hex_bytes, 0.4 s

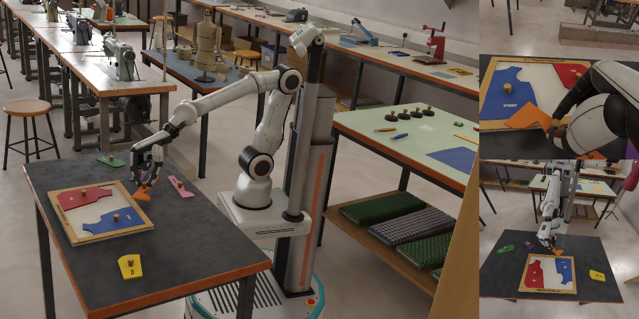R -274 823 1620, 1 91 -42, -99 -3 -9, 2, tips 21 50 177, 22 84 178, 9 62 97, -14 59 86, -31 57 78. Base. Camera 1711, 3 40 92, 100 -8 0

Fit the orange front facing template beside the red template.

7E48517F27217EFA01FFF800800800800800800800800800800800800800800800800800800
